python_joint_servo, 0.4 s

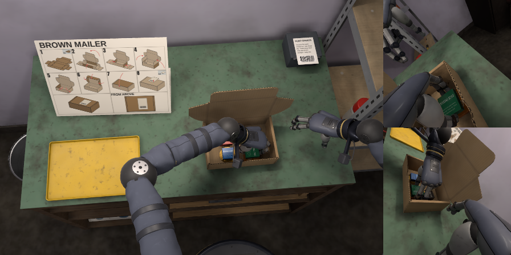R joints 37 54 -34 108 76 -66 -16, 525 -221 123, 6 7 -100, 63 77 9, 96, tips 15 -12 123, 24 105 124, 7 106 125, -10 40 66, -21 39 60. L joints 81 19 -104 82 106 -41 -38, 514 -45 32, 0 1 -100, -1 100 1, 43, tips 15 -17 124, 24 -76 125, 6 -76 125, -10 -42 56, -22 -42 51. Torso joints 680. Base. Camera 145 201 1266, 36 -3 -93, -8 -100 0
right.servo_j([0.648, 0.940, -0.589, 1.886, 1.329, -1.148, -0.276])
right.gripper.move(0.096)
right.move_thumb(0.015, -0.012, 0.123)
right.move_index(0.024, 0.105, 0.124)
right.move_middle(0.007, 0.106, 0.125)
right.move_ring(-0.010, 0.040, 0.066)
right.move_little(-0.021, 0.039, 0.060)
left.servo_j([1.409, 0.334, -1.808, 1.423, 1.849, -0.713, -0.658])
left.gripper.move(0.043)
left.move_thumb(0.015, -0.017, 0.124)
left.move_index(0.024, -0.076, 0.125)
left.move_middle(0.006, -0.076, 0.125)
left.move_ring(-0.010, -0.042, 0.056)
left.move_little(-0.022, -0.042, 0.051)
torso.move(0.680)
base.move(0.000, 0.000, 0.000)

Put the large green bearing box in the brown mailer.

right.move_index(0.024, 0.106, 0.124)
right.move_middle(0.007, 0.107, 0.125)
left.servo_j([1.397, 0.335, -1.809, 1.418, 1.843, -0.705, -0.666])
left.gripper.move(0.049)
left.move_thumb(0.015, -0.014, 0.124)
left.move_index(0.024, -0.079, 0.125)
left.move_middle(0.006, -0.079, 0.125)
left.move_ring(-0.011, -0.042, 0.056)
left.move_little(-0.021, -0.042, 0.050)
